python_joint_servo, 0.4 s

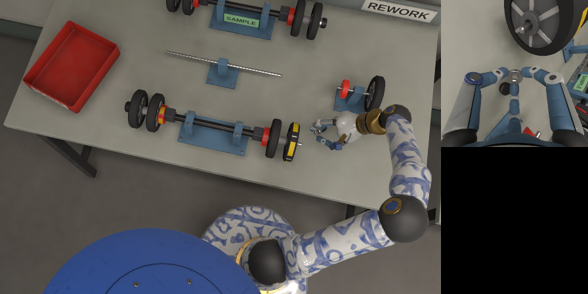R joints -111 -46 -127 98 1 64 -50, 477 -102 71, 3 62 -78, 88 36 32, 26, tips 0 -21 146, 18 11 146, -18 10 146. Torso joints 441. Base. Camera -12 115 1293, 30 5 -95, 19 -98 0
arm.servo_j([-1.939, -0.810, -2.218, 1.711, 0.011, 1.119, -0.876])
arm.gripper.move(0.026)
arm.move_thumb(0.000, -0.021, 0.146)
arm.move_index(0.018, 0.011, 0.146)
arm.move_middle(-0.018, 0.010, 0.146)
torso.move(0.441)
base.move(0.000, 0.000, 0.000)

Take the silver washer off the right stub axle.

arm.servo_j([-2.048, -0.706, -2.214, 1.732, -0.222, 1.028, -0.637])
arm.gripper.move(0.011)
arm.move_thumb(0.000, -0.017, 0.145)
arm.move_index(0.015, 0.008, 0.145)
arm.move_middle(-0.015, 0.008, 0.145)
